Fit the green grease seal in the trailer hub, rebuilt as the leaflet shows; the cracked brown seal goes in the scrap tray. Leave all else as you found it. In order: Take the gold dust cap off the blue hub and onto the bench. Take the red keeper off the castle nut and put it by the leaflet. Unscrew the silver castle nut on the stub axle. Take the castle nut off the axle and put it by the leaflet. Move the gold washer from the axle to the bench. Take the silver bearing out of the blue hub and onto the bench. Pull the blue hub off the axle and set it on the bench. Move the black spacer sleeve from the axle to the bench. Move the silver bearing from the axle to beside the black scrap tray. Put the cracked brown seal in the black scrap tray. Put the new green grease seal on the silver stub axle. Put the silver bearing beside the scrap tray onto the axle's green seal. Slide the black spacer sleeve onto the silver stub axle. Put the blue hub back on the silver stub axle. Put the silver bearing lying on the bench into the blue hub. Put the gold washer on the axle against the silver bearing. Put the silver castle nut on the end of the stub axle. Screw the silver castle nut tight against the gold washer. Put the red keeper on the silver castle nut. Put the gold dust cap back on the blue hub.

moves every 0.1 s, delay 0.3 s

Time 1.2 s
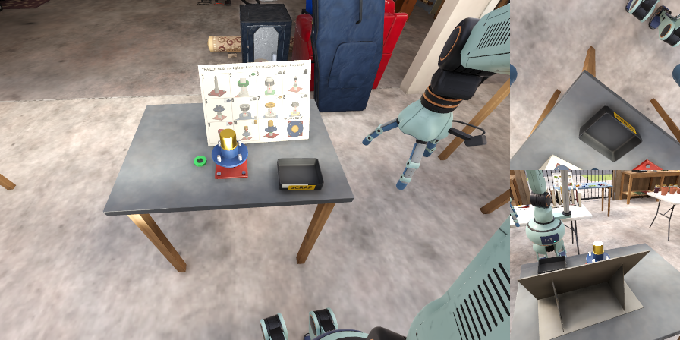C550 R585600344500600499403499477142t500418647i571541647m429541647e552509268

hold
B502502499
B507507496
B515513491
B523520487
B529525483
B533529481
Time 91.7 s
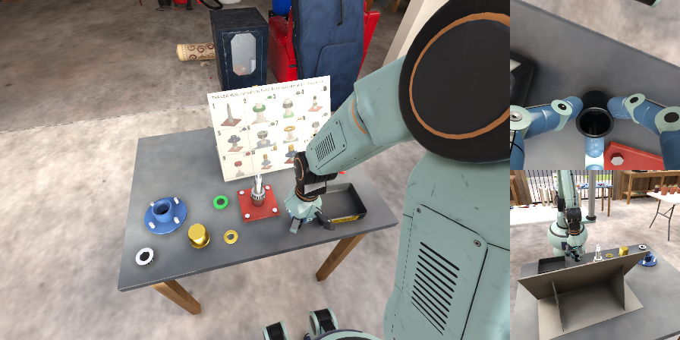C550 R531655329500600500400500491027t500479646i518511645m481511646e541518286

Rt500491500i508505500m493505500
Ri508504500
Ri506503501
R500498500m498501500
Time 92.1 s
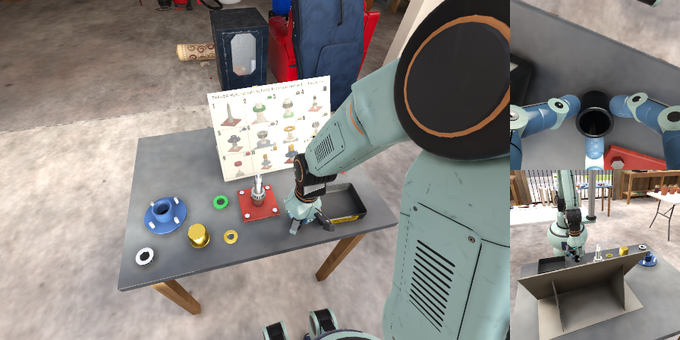C550 R531656329500600500400500491035t500475646i521513646m477513646e541518286

R500485500
R500470500
R500457499
R499450500t500500501
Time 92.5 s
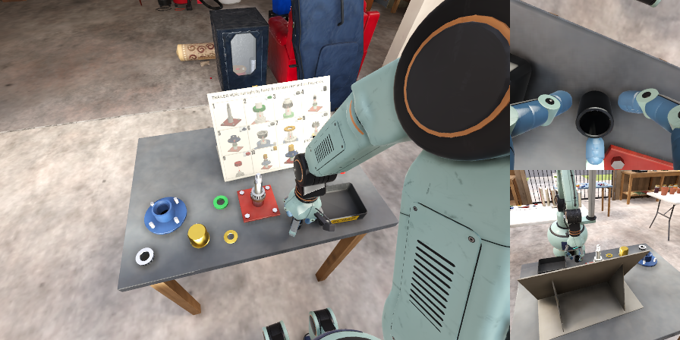C550 R531655329500600500400500491049t500468646i528517647m472516646e541516284

R495448503
R489450507t500493500i506503500m494503500
R478459515t500492500m494504500
R468469522
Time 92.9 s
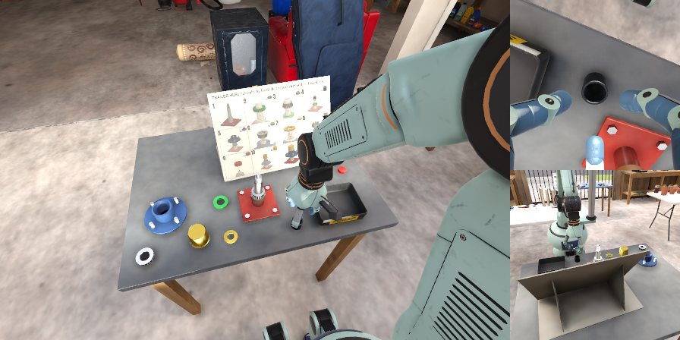C550 R530635330500600501400500491049t500468646i528517647m472516646e544510268

R460480528
R457489530
R457498529
R460507527
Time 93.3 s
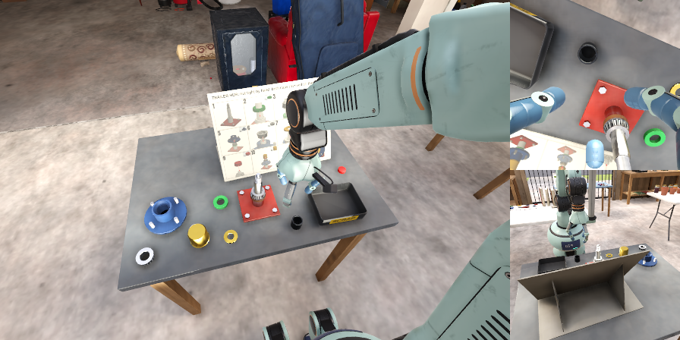C550 R517618338501600500400501491063t500460647i534520647m466520646e543510268

R474527517
R490545507
R499551502
R501548500
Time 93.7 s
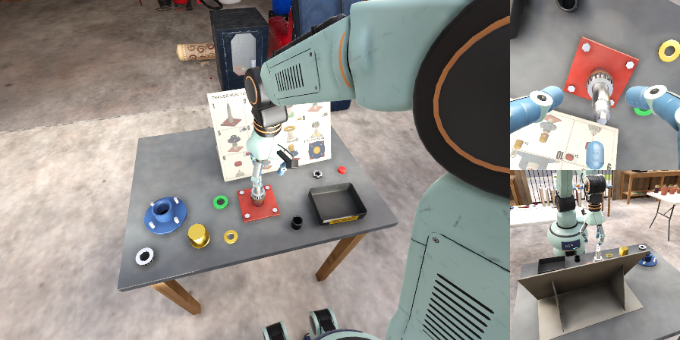C550 R502620348501600500400501491063t500460647i534520647m466520646e535516281

R500537499
R500524500
R501512500
hold
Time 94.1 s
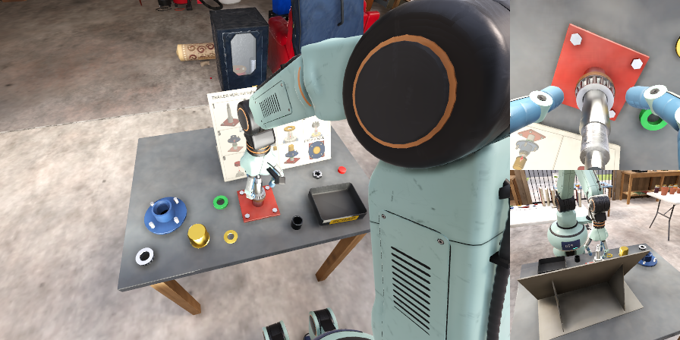C550 R501642349500600500400500491064t500460647i534520647m466520646e531522290

R500500499
Rt500505500i495497500m504498500
hold
Rt500505500m504497500
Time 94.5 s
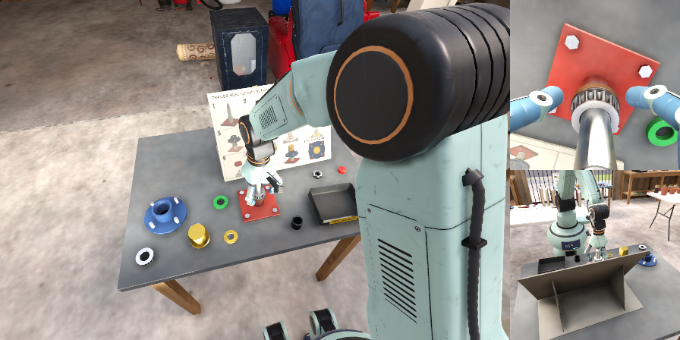C550 R501645349500600500400500491064t500460647i534520647m466520646e530523292

Rt500505500i495497500m504497500
Rt500505500i495497500m504497500
Rt500505500m504498500
Rt500505500i495497500m504498500
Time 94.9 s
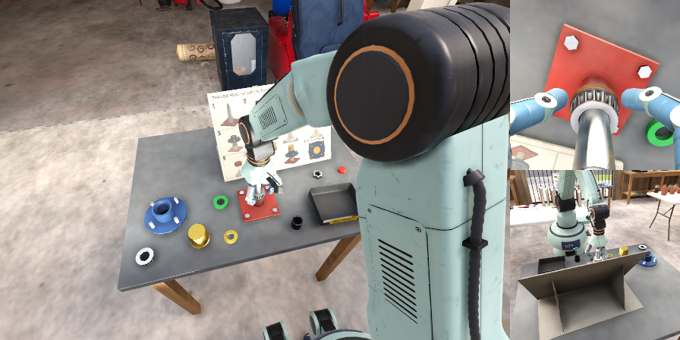C550 R501645349500600500400500491054t500465647i530517647m470518646e530523292

Rt500505500i495497500m504498500
Rt500501500m504498500
Ri500500499m504498500
Rt500505498i494496497m505497498
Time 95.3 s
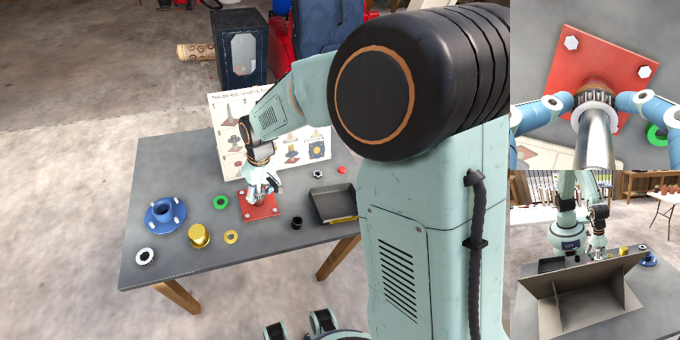C550 R501645349500600500400500491043t500471647i525514647m474515646e530523292

Rt500514495i484491493m513492494
Rt500517494i480489491m517490492
Rt500517493i479488490m518489491
Rt500515495i482489492m516491493
hold
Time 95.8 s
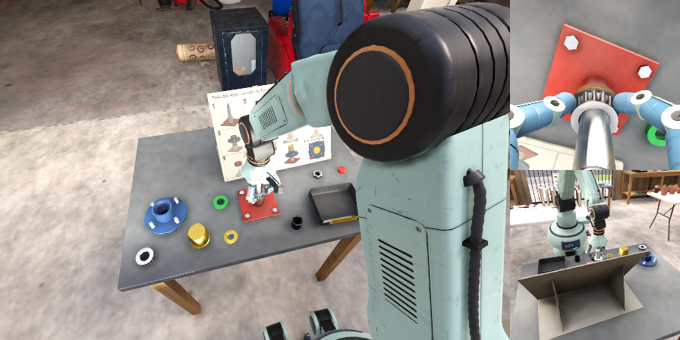C550 R501645349500600500400500491038t500473646i523514646m476514646e530523292

Rt500514495
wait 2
R500487500
R500472500
R500459500
R501452500t500516493i481487490m519489491
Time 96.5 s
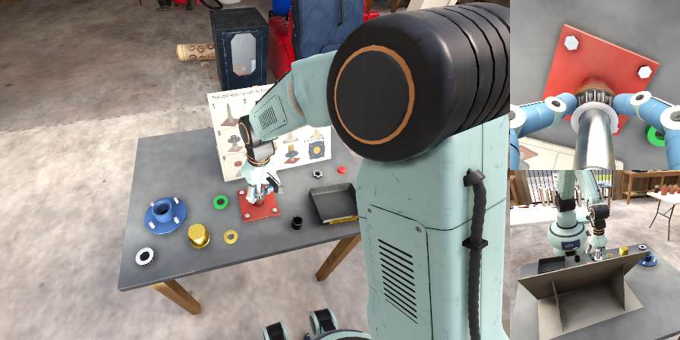C550 R501645349500600500400500491038t500473647i523514646m476514646e531522291

R503450502t500515494i482487491m518490492
R509455505t500517493i479486489m520489490
R523474513t500519492i477485487m522487488
R537493521i476484487m523487488
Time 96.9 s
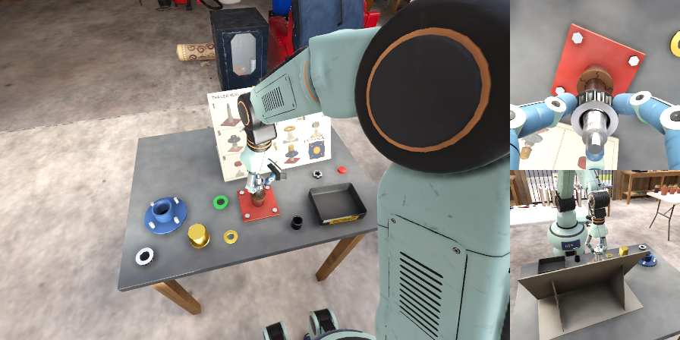C550 R501626349500600500400500491038t500473646i523514646m476514646e535516282

R543504525
R543508524t500520491
R541514522
R537521521
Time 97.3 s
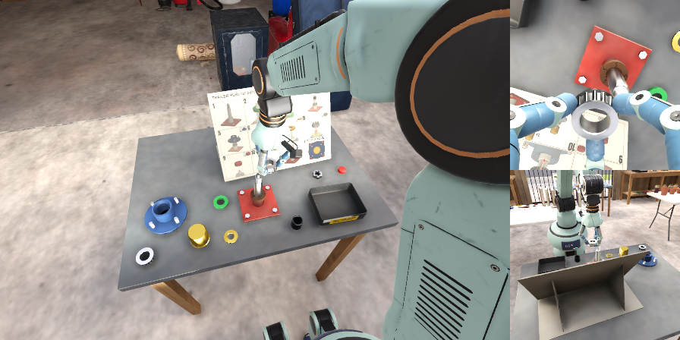C550 R512617356500600500400500491037t500473646i523513646m477514646e539516283

R527534515
R516544509
R506548504
R502548501
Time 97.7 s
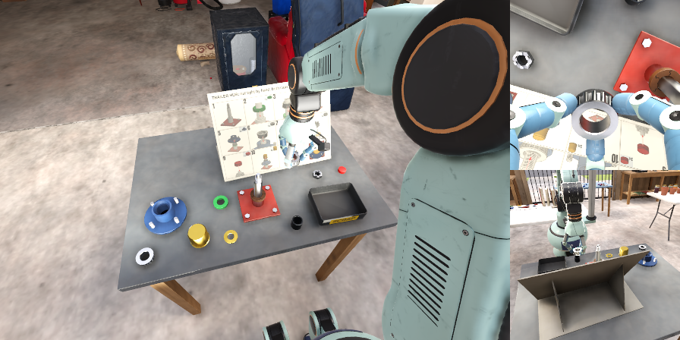C550 R529625365499600500400499491037t500473646i523513646m477514646e542521291

R500541500
R499530499
R499516499
hold
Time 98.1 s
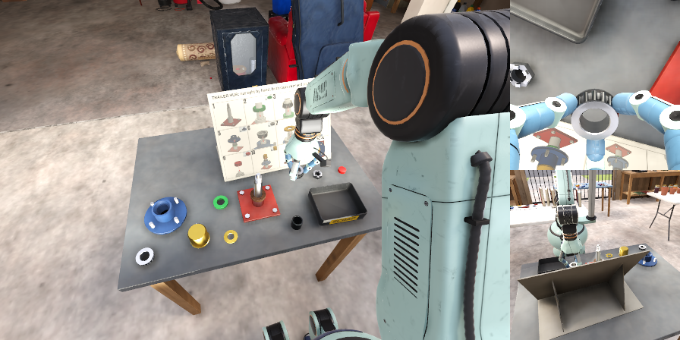C550 R532646367500600500400500491037t500473646i523513646m477514646e541528301

hold
hold
R500508500
R500516500
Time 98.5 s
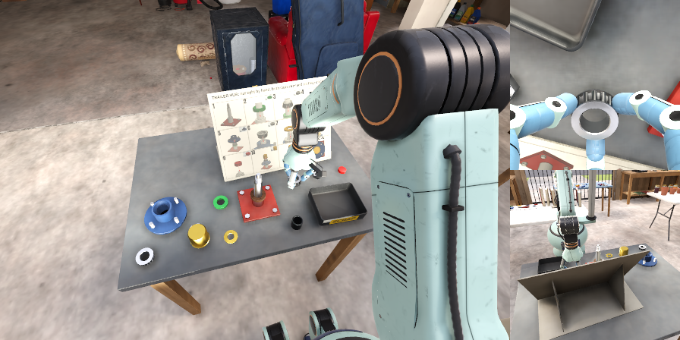C550 R532652367500600500400500491037t500473646i523513646m477514646e541530303

R500517500
R500513500t500515494i481489491m517489492
R500508500t500505499i493496498m506496498
Rt500499500i501500500m499501500
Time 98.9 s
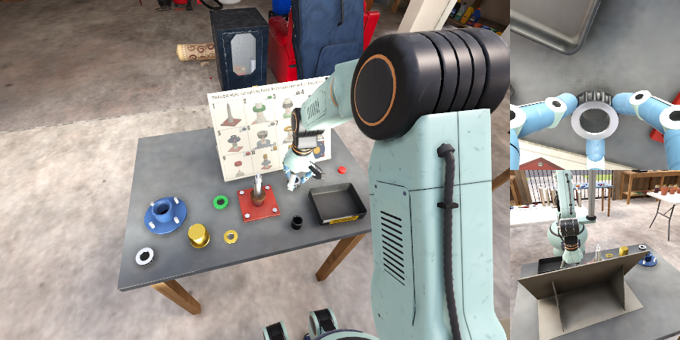C550 R532656367500600500400500491037t500473646i523513646m477514646e541532306

R500501500t500497500i503501500m498502500
Rt500495500i504502500m496503500
Rt500488500i512507500m489506500
Rm490505500
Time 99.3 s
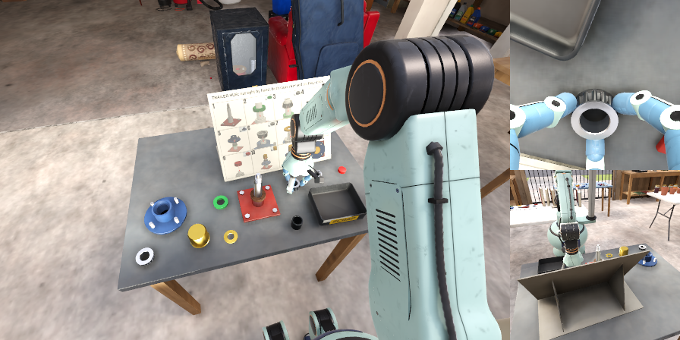C550 R532659367500600500400500491042t500471647i524514647m475515646e540533307

Rt500493500i507504500m494503500
hold
R500496500
R500482500
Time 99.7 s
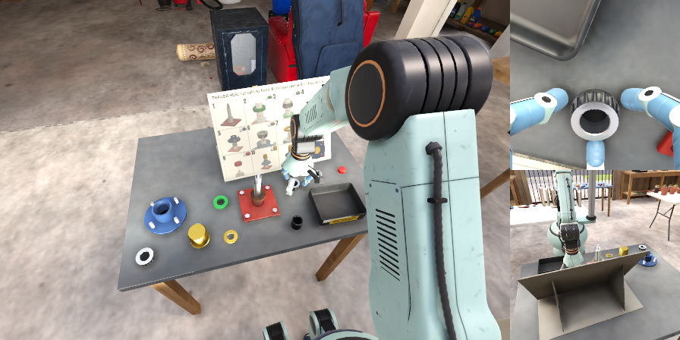C550 R532659367500600500400500491064t500460647i535520647m466520646e540533307

R500468500
R500456500
R500450500
R499447499
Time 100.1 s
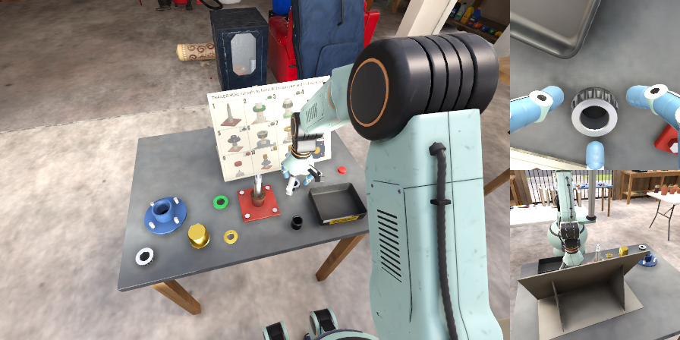C550 R532652367500600500400500491064t500460647i535520647m466520646e541530303

R496448497499500502500t500497500i503502500m497502500
R488453492499500506500
R479459486499500510500t500497500
R469472479498500515500
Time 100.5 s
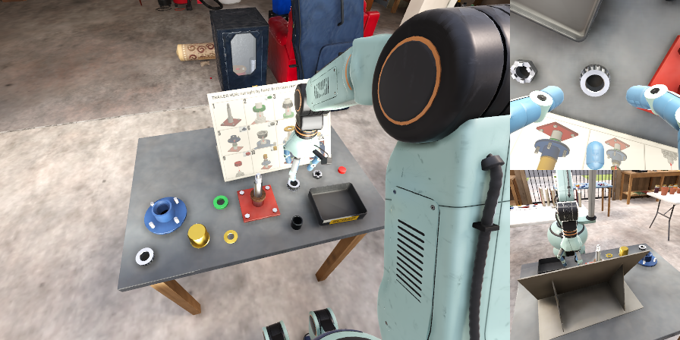C550 R532632367500600500400500491064t500460647i535520647m466520646e542521292

R462483475497499519500
R458491473498499521500
R461502475498500520500
R473523483498500514500
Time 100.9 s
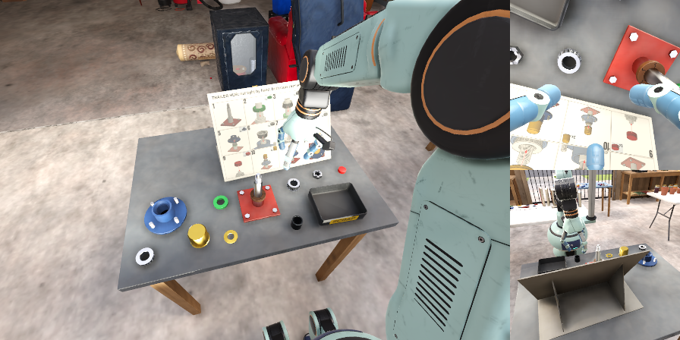C550 R521616359482598499402482491070t500457647i537522647m463522646e543515282

R485542491499500508500
R494551497
R499552499
R501550499
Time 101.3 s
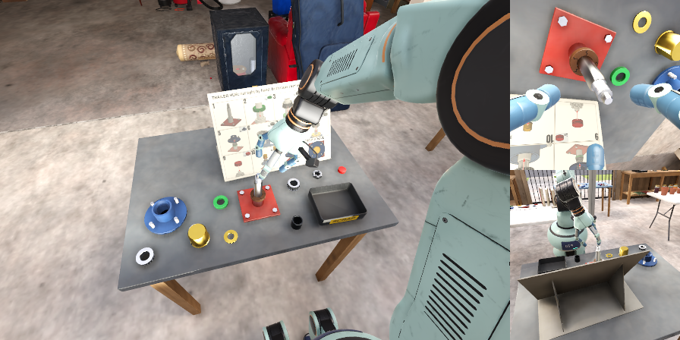C550 R506621350460591496409460491071t500457647i538522647m463522646e543515283

R501544500
R500532500
R500519500t500509500i493496500m507496500
R500510499t500503500i497498500m503498500
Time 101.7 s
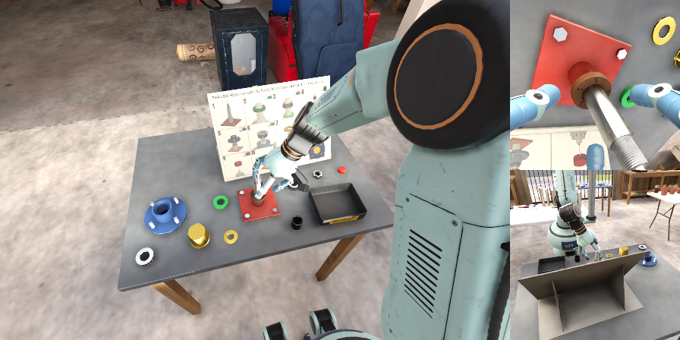C550 R505643349458591496410458491071t500457647i538522647m463522646e541523295

R500503500500500500500i499499500m501499500
Rt500506500i495497500m504497500
R500500500t500506500
hold
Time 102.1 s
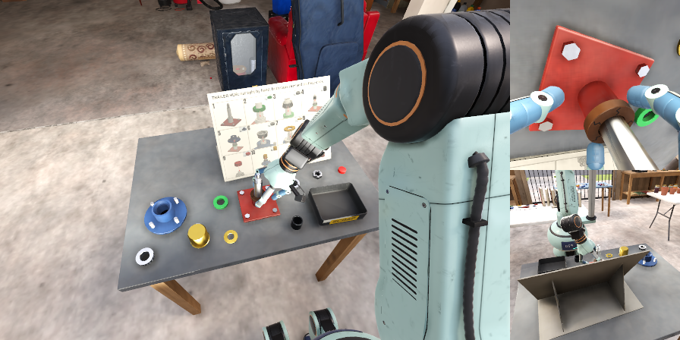C550 R505651349458591496410458491062t500461647i534520647m467520646e540525298

Rt500503500i499500500m501500500
Rt500506498i491495497m508496498
Rt500512496i484491494m516491495
Rt500516494i478487491m522488492
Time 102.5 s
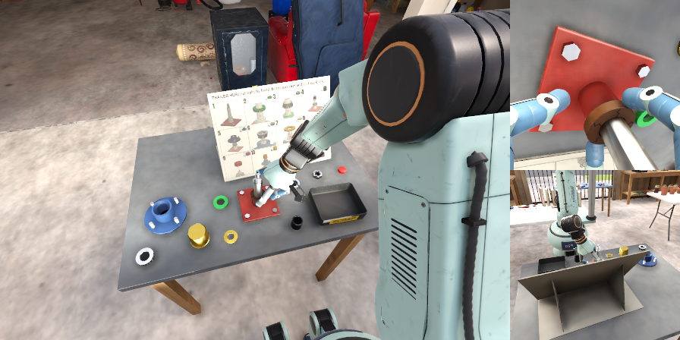C550 R505650350458591496410458491054t500467647i531518647m468518647e540525298

Rt500511496i479489492m520489492
Rt500491503i497501500m503501500
Rt500486505i497503501m503502501
R502496500t500487505m504502501
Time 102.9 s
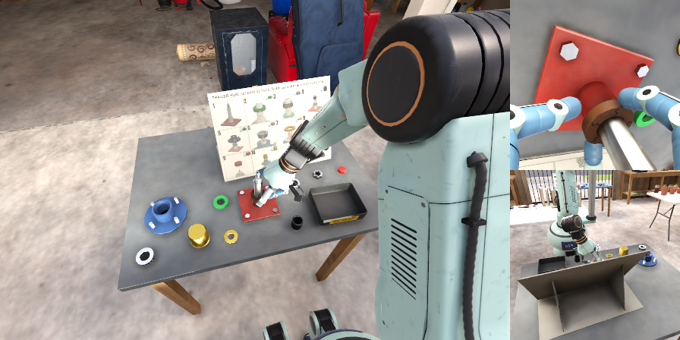C550 R505650349458591496410458491040t500482642i530514646m470514646e540525298

R501482500t500495501i495501500m505501500
R500467500t500499500i494500499m506500499
R500455500m506500499
R500448500i493499499m507499499
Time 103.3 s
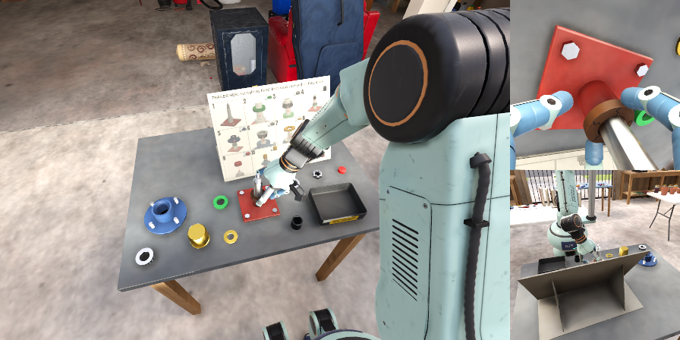C550 R505645349458591496410458492052t500468647i531517648m469517648e541524296

R500446500i492499498
R505451499499501499500i492498498m508499498
R521464497500503496500i491498498m508498498
R536481496500505493500i491498498m509498498
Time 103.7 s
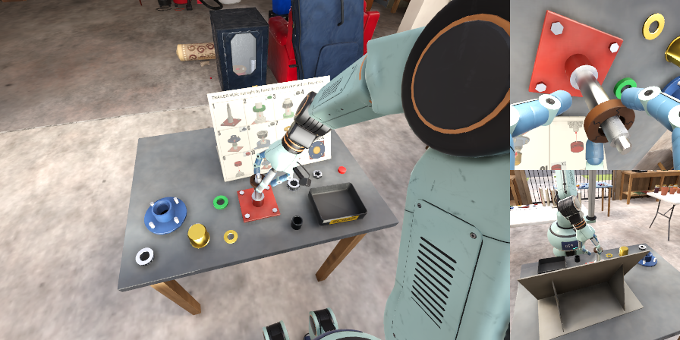C550 R505623350458591497410458492052t500468646i530517648m470517648e543516283

R546496495500507490500m509498497
R551506495500508489500i490498497m510498497
R553511495499508488500
R553512495499507488500i489498497m511498497
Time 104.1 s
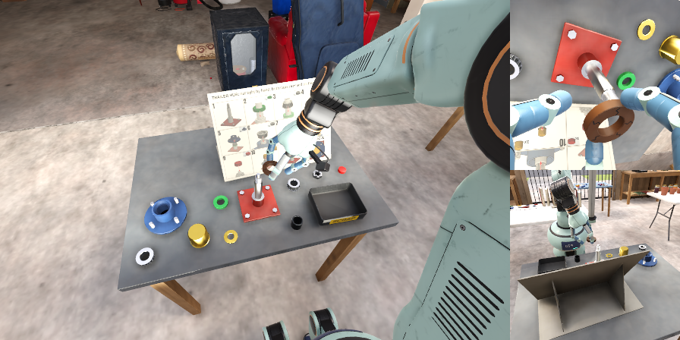C550 R519616348467594500406467498052t500468646i530517647m470517647e546512274

R553511495499508488500i488498497
R553511495499508488500
R553511495498508487500i488497497m512499497
R548516495498509488500i487497497
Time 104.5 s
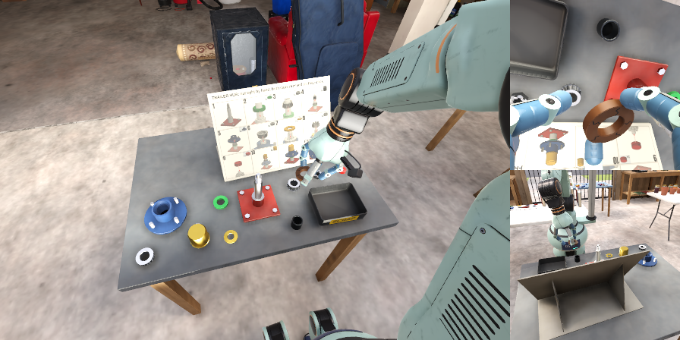C550 R542620346482598502402482510051t500468646i530517647m470516647e548511272

R536530497498511491500i487497496m513499497
R522541498499511495500i486497496
R509540499499507497500m514499496
R502531500500504499500i485498496
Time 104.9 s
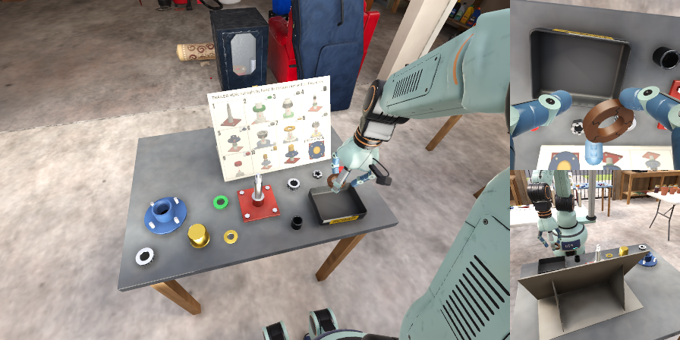C550 R562628344498600500403498524051t500468646i530516647m470516647e550512276

R500517500m515499496
hold
Ri484498496
Rm516498496
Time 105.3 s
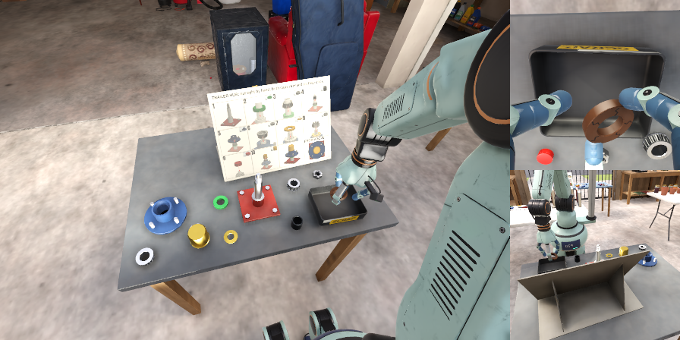C550 R565641344500600500405500531051t500468646i530516647m470516647e552516284

Ri483498495
R500503499
R499514498500501500500i482498495m517498495
R498523498500502500500
R499526499500502500500m518498495
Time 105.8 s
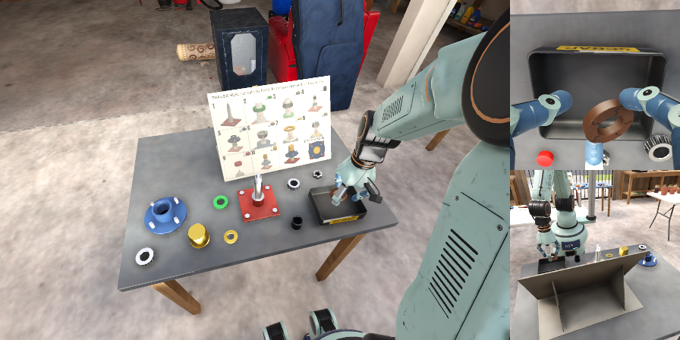C550 R565642344500600500405500531051t500468646i530516647m470516647e552516284

R500524500i481497495
R500519500m519498495
R500513500t500491500i489502496m511503496
R500507500t500488500i493505497m507505497
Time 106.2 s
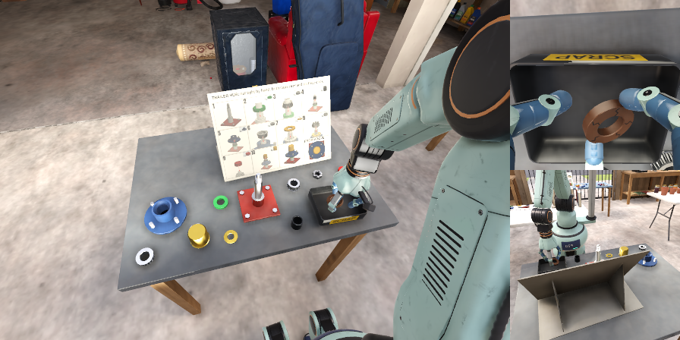C550 R564652343500600500406500533051t500468646i530516647m470516647e553520291

R500503500t500490500i494505497m506506497
Ri495504498m505504498
Ri497502498m503502498
Ri498502499m503502499
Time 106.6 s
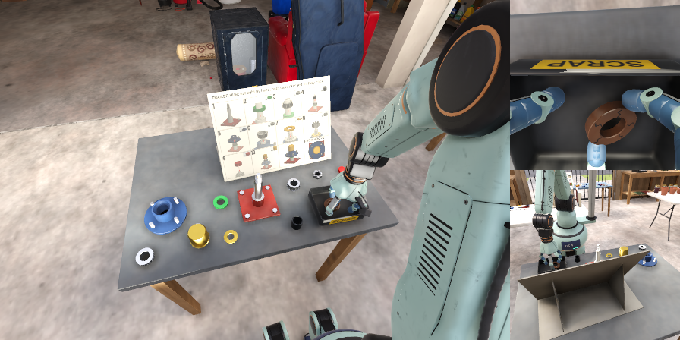C550 R564656343500600500406500533061t500458647i530521646m470521646e553522294

Ri498501499m502501499
Ri499501500m501501500
Ri500501500m500501500
Ri501501500m499501500
